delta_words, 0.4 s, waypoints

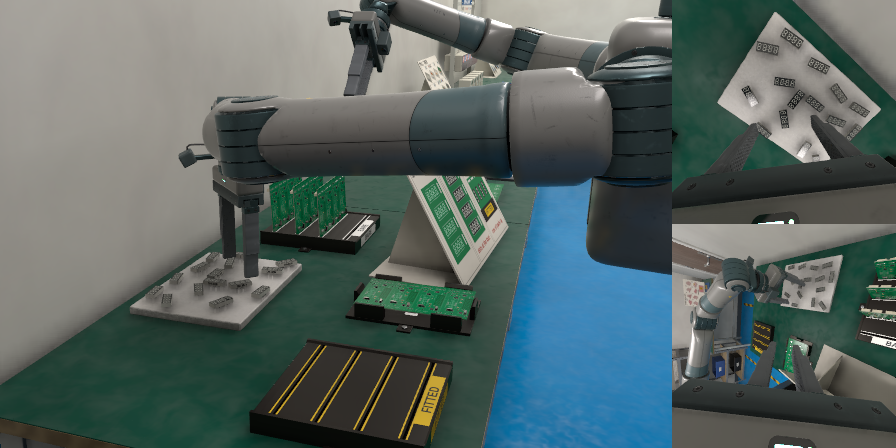R 34 179 1361, -22 71 -67, 22 71 67, 30. L -171 447 1180, 0 100 0, -48 0 88, 98. Base. Camera 516, 0 30 95, 100 -1 0

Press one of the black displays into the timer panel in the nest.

R right 0 L down 18 away 1 close 52 B500500500
